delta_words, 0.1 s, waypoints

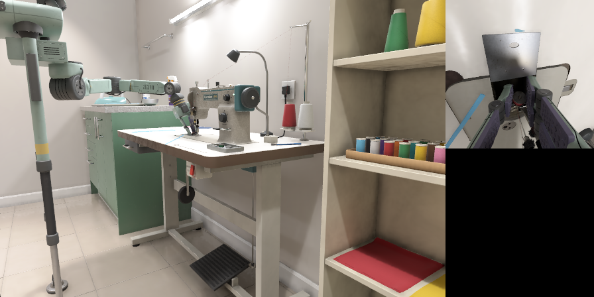R -164 144 1562, 39 91 -9, 81 -29 51, 19. Base. Camera 923, 0 15 99, 100 1 0

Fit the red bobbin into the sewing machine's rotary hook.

R right 4 down 15 near 4 tipaway 5 ccw 1 tipright 1 close 5 B500500500
